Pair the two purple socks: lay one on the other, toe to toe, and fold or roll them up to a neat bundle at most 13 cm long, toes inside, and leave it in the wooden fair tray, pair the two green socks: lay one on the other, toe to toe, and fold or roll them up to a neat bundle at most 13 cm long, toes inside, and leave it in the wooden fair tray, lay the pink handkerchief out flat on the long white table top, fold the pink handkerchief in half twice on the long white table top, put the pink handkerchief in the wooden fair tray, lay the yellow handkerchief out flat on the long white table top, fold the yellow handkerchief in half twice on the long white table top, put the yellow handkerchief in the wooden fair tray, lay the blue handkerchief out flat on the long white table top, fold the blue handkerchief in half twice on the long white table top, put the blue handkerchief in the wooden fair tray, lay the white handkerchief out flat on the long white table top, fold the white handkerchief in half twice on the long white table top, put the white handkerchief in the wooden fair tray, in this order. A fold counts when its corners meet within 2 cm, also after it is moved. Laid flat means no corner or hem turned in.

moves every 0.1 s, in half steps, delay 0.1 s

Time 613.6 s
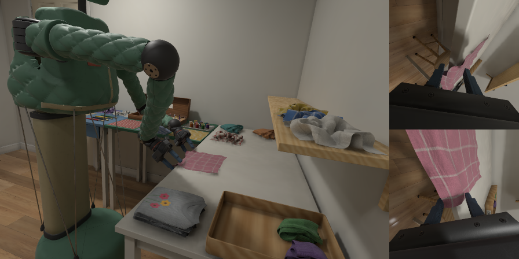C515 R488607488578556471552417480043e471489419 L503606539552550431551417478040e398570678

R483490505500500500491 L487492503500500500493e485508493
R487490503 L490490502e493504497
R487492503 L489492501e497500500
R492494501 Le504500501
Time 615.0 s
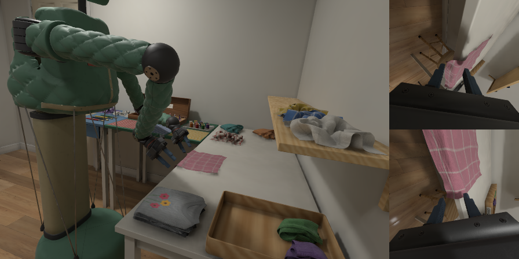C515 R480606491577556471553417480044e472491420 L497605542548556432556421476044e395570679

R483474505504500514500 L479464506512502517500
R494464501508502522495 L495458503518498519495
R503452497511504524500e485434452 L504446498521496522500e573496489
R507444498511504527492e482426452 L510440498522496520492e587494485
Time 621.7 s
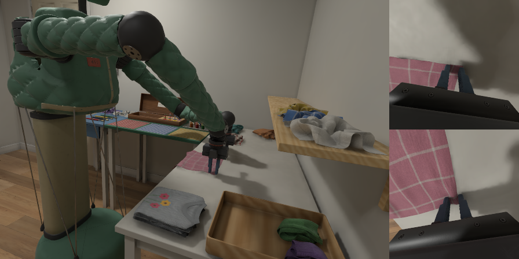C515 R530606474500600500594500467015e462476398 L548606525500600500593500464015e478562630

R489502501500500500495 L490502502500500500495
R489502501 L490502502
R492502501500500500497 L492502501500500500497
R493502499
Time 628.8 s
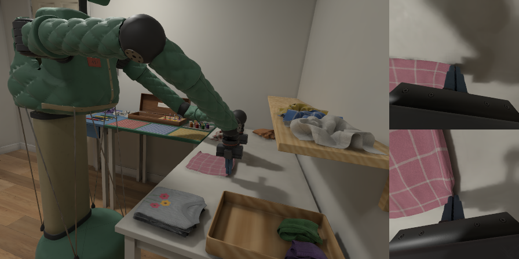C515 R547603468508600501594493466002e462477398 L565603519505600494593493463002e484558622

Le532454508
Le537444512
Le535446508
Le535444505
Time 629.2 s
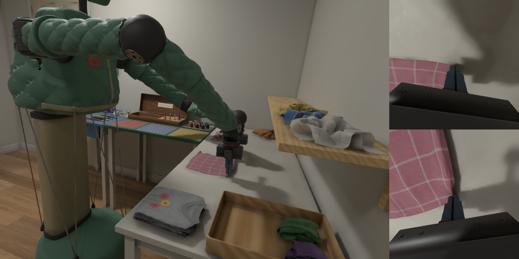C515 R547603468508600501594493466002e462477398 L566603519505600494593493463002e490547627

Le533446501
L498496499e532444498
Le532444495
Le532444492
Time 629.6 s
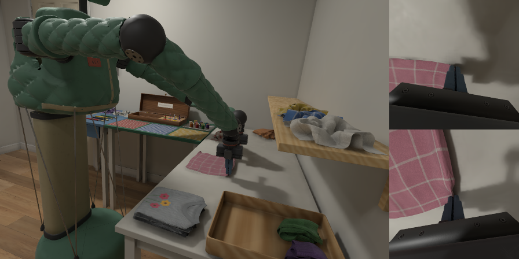C515 R547603468508600501594493466002e462477398 L565603519505600494593493463002e496534630

Le530448491
Re507512513 Le530444488
L497496500e524456486
Le515478484
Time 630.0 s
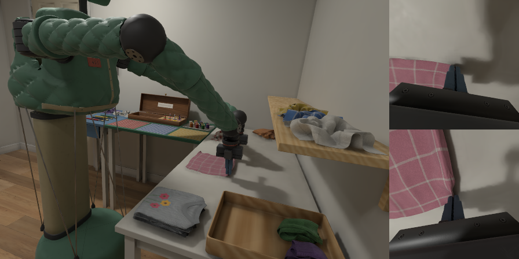C515 R548603468508600501594493467002e462476399 L566603519506600494593493463002e501522631

hold
hold
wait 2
R494486501500500497500 L494484501498500499500
R490472502498500496500 L489470501497502497500
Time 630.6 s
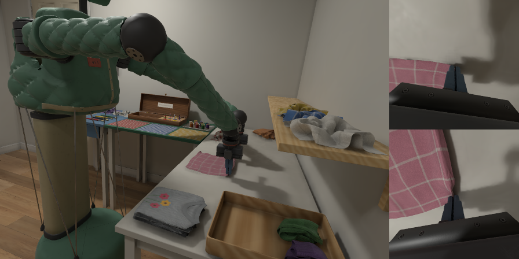C515 R547603468508600501594493466002e462476398 L565603519505600494593493463002e502521632

R485464503498500496500 L483462502494502498500
R478464505497500495500 L479462504493500497500
R472462506495500491500 L475460506491502492500
R469460506491500485500e495482493 L469460506490504487500
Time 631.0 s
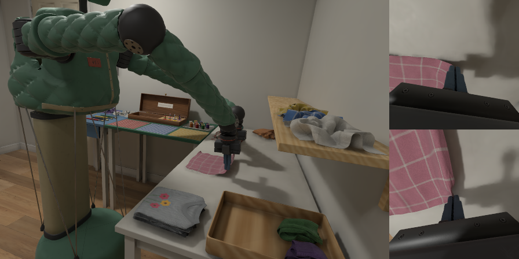C515 R544596469512599499594489467002e461468397 L562596520508599490592489463002e500519638

R462462508490500484500e490494484 L461462510488504483500
R457464512490502484500e493494489 L457464512488502483500
R453470514489502481500 L453470514487504484500
R449478515490500477500 L447476514484506482500
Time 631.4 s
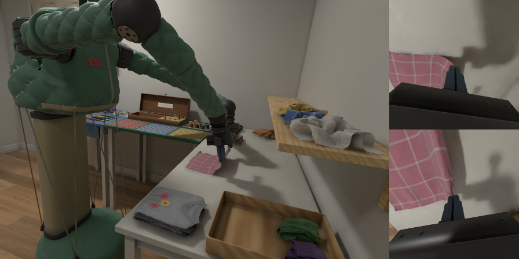C515 R537589472523597492591476467002e458463393 L555589522519596481589475462002e494516650

R443484516492500475500e489518481 L443484516484508482500
R441488516492500475500e487538474 L441486516484508479500
R442498515490500474500e496538486 L440498513484508479500
R442506518489500473500 L441506516482508478500
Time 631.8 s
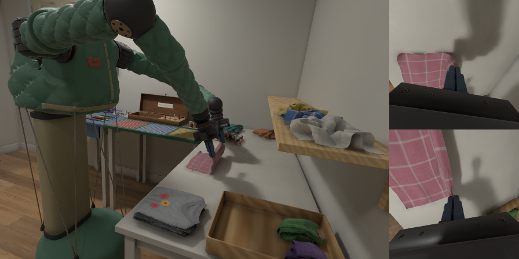C515 R526586475540591486585458470002e456465389 L543586526531590469583459462002e485517663

R438522519489500473500 L438522519482508478500
R441528519490500474500 L441528519482508478500
R463518511495500483500 L461518510489506486500e474512523
hold
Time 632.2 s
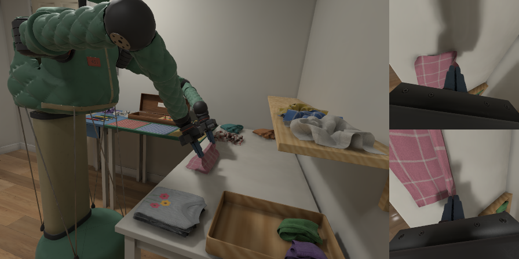C515 R514590479556581480576441473002e457473390 L531591530541580456573442463002e474519672

R498500496
hold
hold
hold
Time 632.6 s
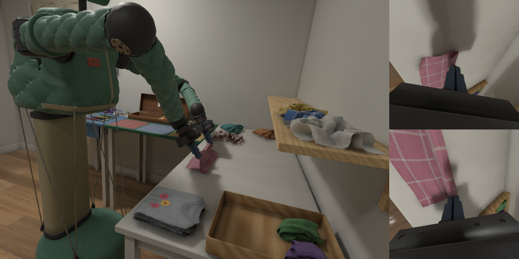C515 R513591479556580480575440473002e457474390 L531591530542579456572441463002e475519672

hold
L497496503
hold
hold
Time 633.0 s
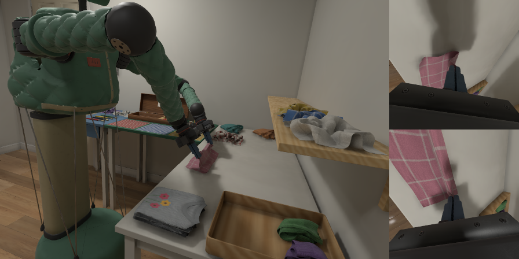C515 R513591479556580480575440473002e457474390 L531591530542579456572441463002e474519673

hold
hold
R485510503498500493500e508518512 L484510500497502495500
R472522506496500486500e513532518 L472524503493502489500
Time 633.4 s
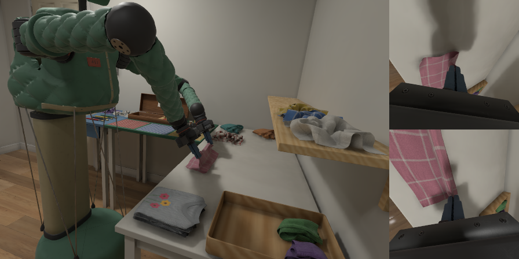C515 R513592479558579479575439473002e458474391 L530592530542579455571440463002e474519673

R468530508494500482500 L468530505490504487500e469536513
R472528509494500482500 L471528505490504487500e462544513
R478526505496500486500 L478524505493504489500e462544508
R480528502496500489500 L482526503497504495500e468544505
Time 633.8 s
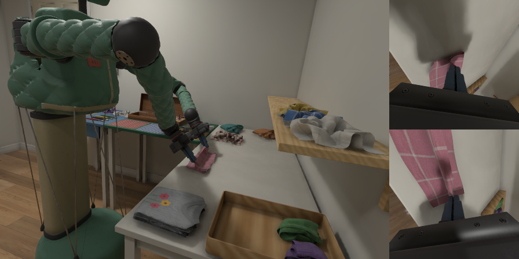C515 R507598481566571477567430476002e460482394 L525598532547572449565433466002e466526677

R485528503496500489500 L485524503495504496500e475536503
R487524503496500492500 L487520503e480526502
R492512501498500496500 L492510501498502496500
R496502499500500497500
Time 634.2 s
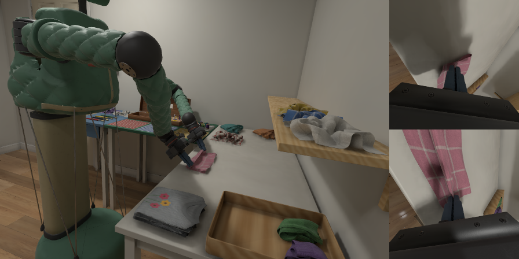C515 R505603482570567475563426478002e461487397 L523602532547570447564431466002e461531678

hold
L498496499
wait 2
R498498499
L500498497
R498498499
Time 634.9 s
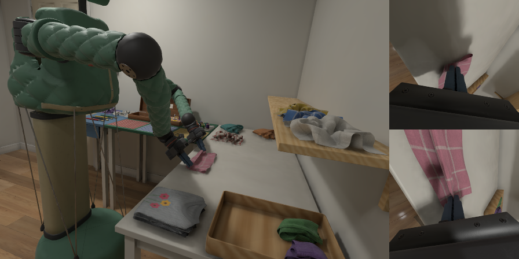C515 R505603482570567475563425478002e461488397 L523603532548570447563430466002e461532678

L498496499
hold
R498498499
R498498499500500500510 L498498499500500500510
R498498499500500500505 L498496499500500500505
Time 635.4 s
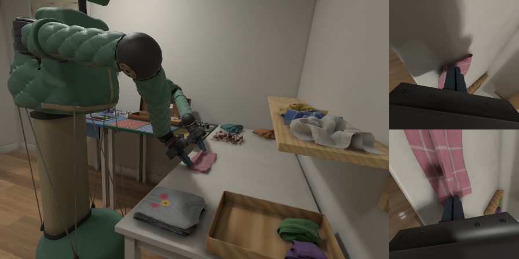C515 R505603482570567475563425478002e461488397 L523603532548570447563430466002e461532678

R498496499500500500506 L497496500500500500506e497512497
L497494500e491516498
R497494500500502500506 L496496502499500502506e493516497
Le493514497
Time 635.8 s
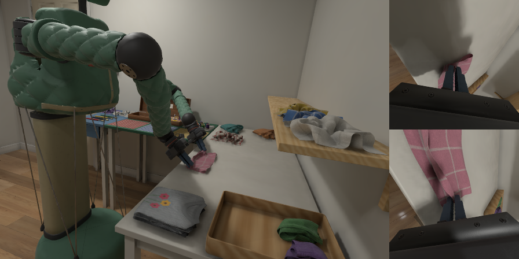C515 R505603482570567475563425478010e461488397 L523602532547570446563431466010e459534678

R497496500502500501497 L496498502500500500497
R494496501 L492496501e493514497
R489498501500500500500 L487496503e487518500
R481498505500500500506 L481496505e483518502
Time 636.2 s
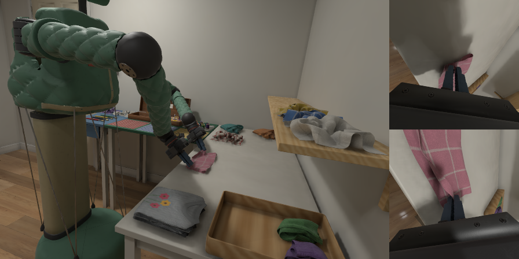C515 R505603482570567475563426477004e461488397 L522602533547570446563431466003e457535679

R477496507 L477496507500500500506e482514503
R472496509 L472498509e476518504
R470498509 L472498509e472522506
R471498507 L472498509e473520504
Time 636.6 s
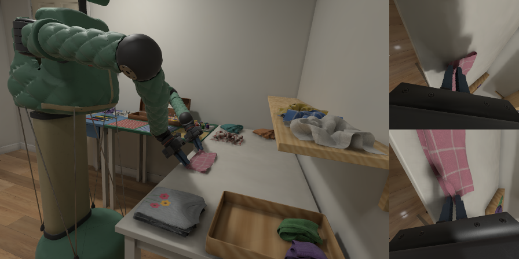C515 R499603484570567475563426477009e461490397 L517602535547570446564431466009e450539681

R475498506 L475496508e478514505
R481498505 L481496505e483514502
R486498504500502500505 L486498504502500501505e490510500
R490496502505508504500 L492496504506508502500
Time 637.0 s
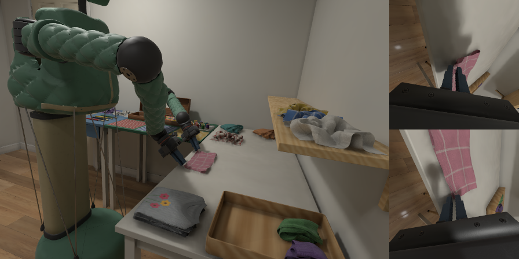C515 R495603485570567475563426477009e461491398 L513602536547570446563431466009e447541683

R494494501511516509504 L496492505509516505504
R496490499514522511500 L498488506512518507500
R496484502514522511500 L499482507513518506500
R497478503514522511500 L500478510513520506500
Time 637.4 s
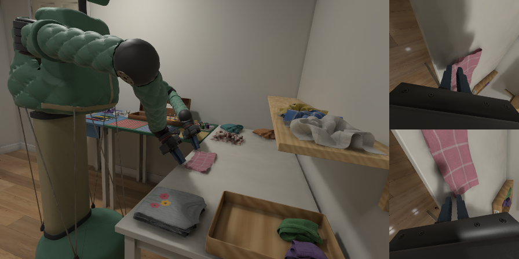C515 R495601486561574472564433462013e459493395 L513600538538576447561437453013e451535683

R498474506514522511504 L502472514512520507504
R498472506514522511500 L503470515512520507500
R498470506514522511504 L503468515512518507506
R498470509516522513500e495496491 L506468515515518507500
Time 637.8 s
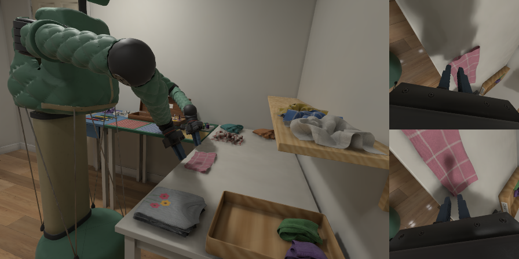C515 R495596487549582471562444445018e457493392 L514595541527582450557444439019e455527685

R500472510516520513500 L504468514515520507500
R501472508513522513500 L506470515512520507500
R501472508513522513504 L504472514512518507503
R500476510514522511500 L506474512512518507500
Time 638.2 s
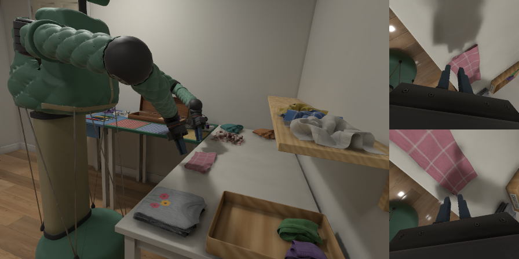C515 R495591489538588473558454432022e456492390 L515590544517587454551452428022e458523685

R500480510514522508500 L505478509513520506500
R501482511513524506500 L507480508512522502500
R501484511513524500500 L506482505508522496500
R504486511512526494500 L509482505507522495500e517494488
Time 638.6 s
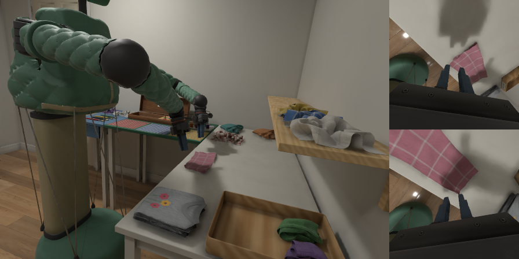C515 R496587491529593476547465419022e455494388 L517586546508591460540460418022e462520683

R504486511512526494503 L509484505507524495504e517494488
R506486512514526496500 L512482502505524494500e518496487
R507486513514526496500 L512484502507524495505
R508486512512526494500 L514484501507524495500
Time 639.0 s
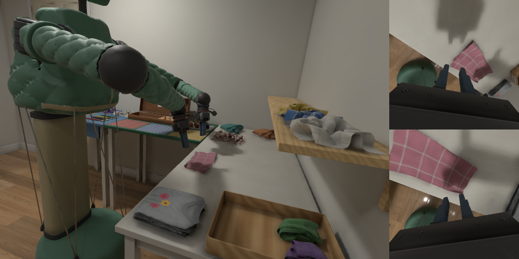C515 R497585495527594480528472408025e453499388 L520583547505593463522463410027e465518682

R507484513512526494503 L514484501507524495500
R507486513512526494500e501516506 L516486500505524494500
R509486515512526494500 L516486500505524494500
R510488516512526494500 L518486499507524495500
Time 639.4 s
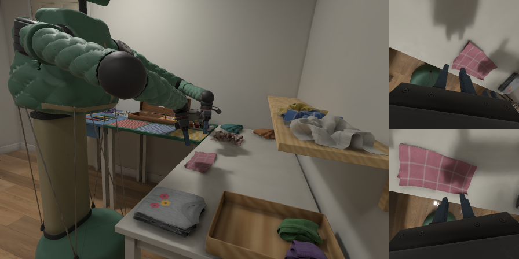C515 R500582498527595483508480402028e453502388 L524580547502594466504466406027e468517679

R509490518512526494500 L518486499507522495503
R510490516514526496500 L520486498507522495500
R510490516514526496503 L518488497507524495504
R512490517512526494500 L521488496505524494500
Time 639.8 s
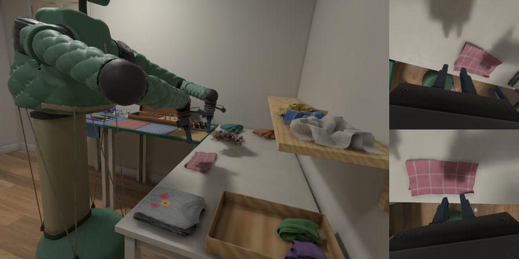C515 R502580501527595487489489401031e453506389 L528578547500596471487471405031e472518676

R511492519512526494500 L521490496505524494500
R511492519512526494500 L521492496507524495500
R512494517512524494500 L519492495507522495500
R507496511508514496500e502512510 L511494496503514497500
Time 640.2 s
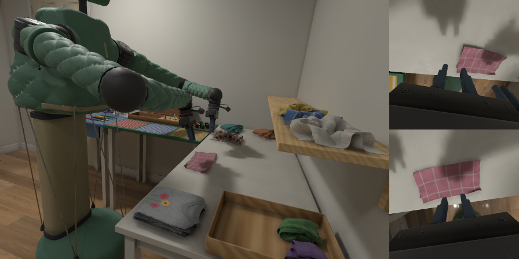C515 R505579505529595490470499405031e453512391 L533577547499597475470475408031e475518672

hold
L498496499
R496498499500500500500
hold
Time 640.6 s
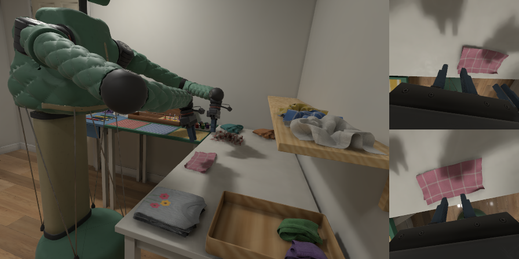C515 R506579506529595490468500405031e453511392 L534577546498597475467475409031e476518672

hold
R499530473504500508533 L502522468509498502485
R497560449506500518540 L505548440515498504469
R500572443508500522540 L503560426517500504500
R500564459508500522540 L503554436517500501500
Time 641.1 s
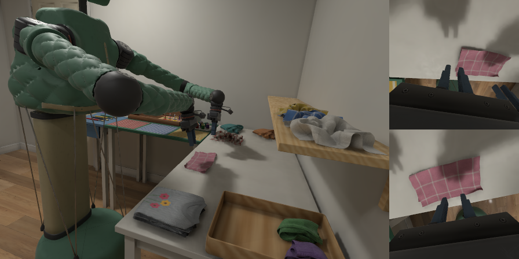C515 R505586501523597492468500405031e449514388 L534582541497598479468479407008e480522665

R501552480505500517540e492524501 L499548448514500498500
R501544493504500511540e500520510 L495546458511500499500
R500534500504500508540 L495540468510500498500
R498528499504500508540 L496532476508500496500
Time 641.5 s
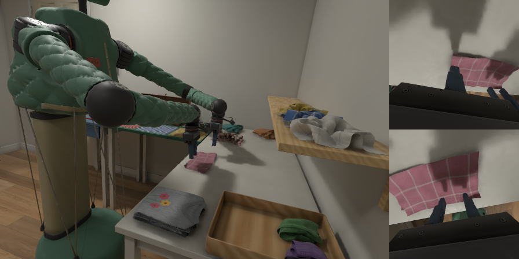C515 R507599495510599497468500405063e446520386 L535594529496600491469490406000e488531649

R497520497502500504529 L497522485
R496516499 L498516493
R493510499500500500500 L498512499
R490508502 L500508500
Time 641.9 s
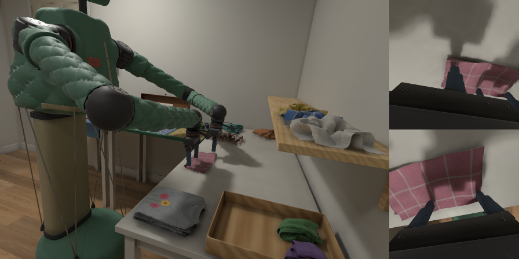C515 R506603495507600498468500405100e445522387 L535599526498600493468493405000e488533646

R486504504 L498504499
R485502503 L498502499
R489498501
hold
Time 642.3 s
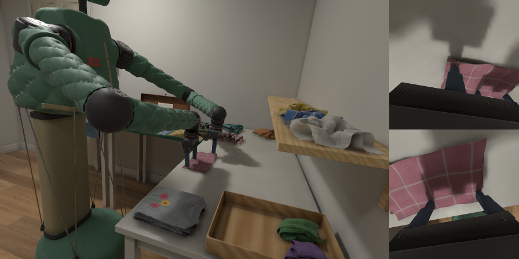C515 R504605496507600498468500405100e445524387 L535601526498600493468493405000e488534646

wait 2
R498498499
R498500499
R498502499
hold
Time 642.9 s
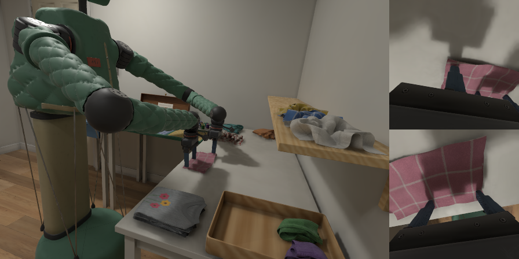C515 R504606496507600498468500405100e444524387 L535601526498600493468493405000e488534646

R498502499
hold
R497500500
hold
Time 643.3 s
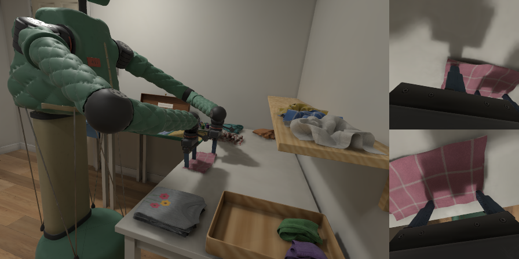C515 R504606496507600498468500405100e444524387 L535601526498600493468493405000e488534646

hold
L498502499
L501506498
L503508500
L504504498
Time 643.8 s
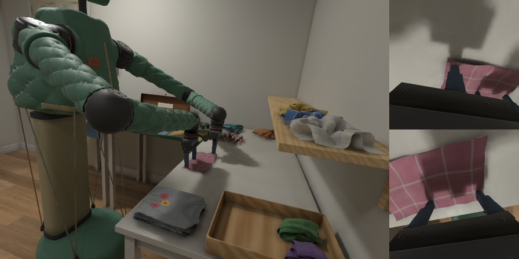C515 R504606496507600498468500405100e444524387 L536602526498600493468493405000e488535645

L504502498503500500500
L504502498
L504502498
L504502498
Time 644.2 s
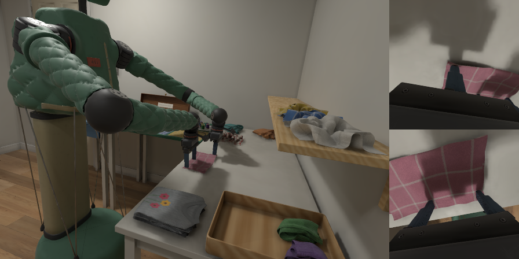C515 R504606496507600498468500405100e444524387 L537604526498600494468494405000e489535644

L506500499
L507500498
L507498498
L505498497
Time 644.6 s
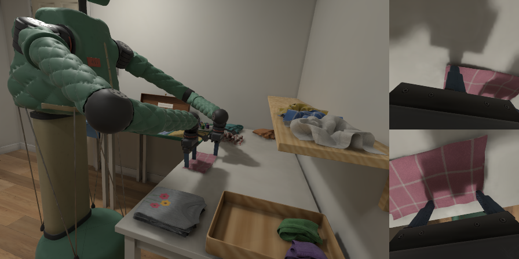C515 R504606496507600498468500405100e444524387 L539605526498600494468494405000e489535644

L507498498
L507498498
hold
hold
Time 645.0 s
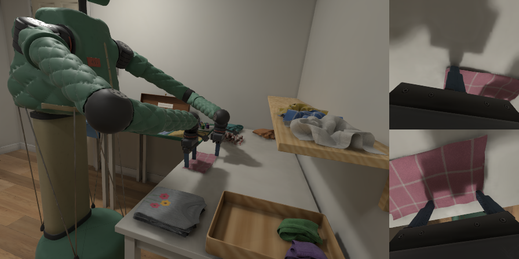C515 R504606496507600498468500405100e444524387 L540605525498600494468494405000e489535643

hold
hold
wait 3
R497484497 L497480500498502499500e507490498
R500470497 L497462503496500499510
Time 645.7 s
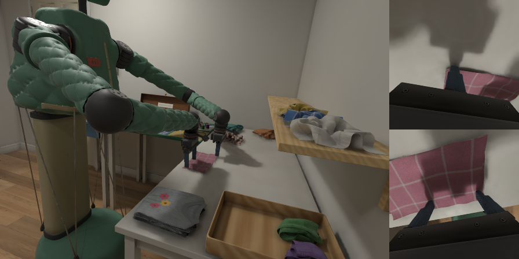C515 R504605496507600498468500405100e444524387 L540604525498600494468494406000e490534643

R509470505500502503500 L499446514490494500508
R518480512501500506500 L497440529484488500513
R532488521502500507500 L500434551481486498500
R541492525502500507500 L498434566478486498514
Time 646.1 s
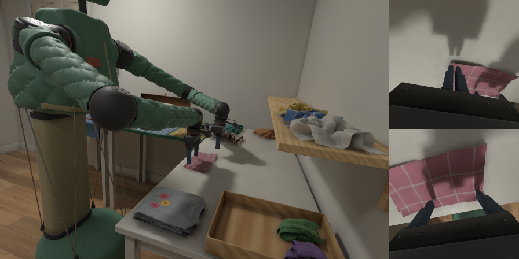C515 R508601498504600499468500405100e447522390 L540592531499599484474485405010e486529654

R541494525503500505500 L495436573478484498500
R534496522502500504500 L488444570480484499505
R526504513 L474452561481482498500
R520510511 L462458557481480498505
